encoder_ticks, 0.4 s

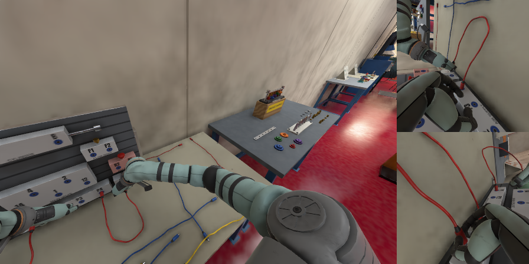R joints 53 23 -49 77 65 -64 -33, 571 -22 63, 51 -16 -85, 3 98 -17, 2, tips 15 28 91, 16 48 92, 6 38 53. L joints 41 45 -35 99 81 -70 -43, 549 168 129, 57 13 -81, 2 99 17, 12, tips 14 -22 91, 14 -57 91, 5 -37 62. Torso joints 292. Base. Head -38 31. Camera 107 -53 639, 64 -52 -57, -61 -79 5
2646,2309,1495,2924,2793,1320,1676,2,15,28,91,16,48,92,6,38,53,2518,2559,1654,3171,2967,1248,1555,12,14,-22,91,14,-57,91,5,-37,62,292,0,0,2048,1620,2401

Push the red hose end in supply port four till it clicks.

2648,2301,1493,2913,2787,1327,1671,0,17,47,80,20,29,77,6,38,53,2520,2562,1655,3168,2972,1248,1552,12,14,-22,91,14,-57,91,5,-37,62,292,0,0,2048,1620,2401
